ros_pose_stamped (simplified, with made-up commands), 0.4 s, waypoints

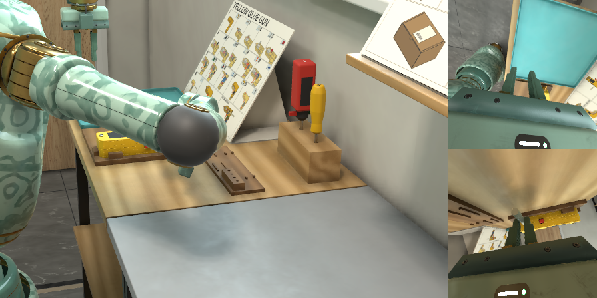R 440 -159 44, 25 73 -63, -95 32 0, 10. L 443 259 160, 0 0 -100, 94 -33 0, 25. Base. Camera -347 -1388 616, 56 75 -36, 81 -59 2
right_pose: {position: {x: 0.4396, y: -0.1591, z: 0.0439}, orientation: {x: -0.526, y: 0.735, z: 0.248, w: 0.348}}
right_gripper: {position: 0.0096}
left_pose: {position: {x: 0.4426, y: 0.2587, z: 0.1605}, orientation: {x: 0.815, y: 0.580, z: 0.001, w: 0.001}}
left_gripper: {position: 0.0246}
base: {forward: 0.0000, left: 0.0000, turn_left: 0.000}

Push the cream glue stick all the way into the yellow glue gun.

right_pose: {position: {x: 0.4422, y: -0.1492, z: 0.0433}, orientation: {x: -0.524, y: 0.733, z: 0.251, w: 0.355}}
right_gripper: {position: 0.0000}
left_pose: {position: {x: 0.4431, y: 0.2583, z: 0.1601}, orientation: {x: 0.812, y: 0.583, z: -0.001, w: 0.001}}
